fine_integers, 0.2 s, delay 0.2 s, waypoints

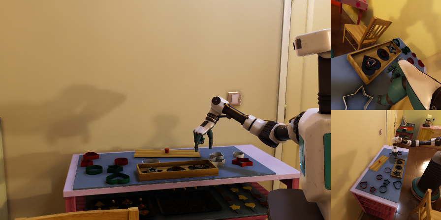R 459 -563 95, 0 0 -100, 69 73 0, 48, tips 15 3 124, 15 90 125, 6 43 74, -10 40 66, -22 39 60. Base. Camera 254 963 532, 25 -95 -16, -97 -26 0
45942,-56327,9459,-11565,-29177,-49,4829,1498,338,12424,1484,9007,12535,602,4326,7399,-968,3991,6582,-2159,3866,5956,0,0,0

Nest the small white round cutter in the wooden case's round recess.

45920,-56285,9416,-11550,-29185,-46,4880,1512,339,12421,1483,8956,12526,603,4328,7411,-971,3981,6580,-2101,3874,5895,98,113,-518
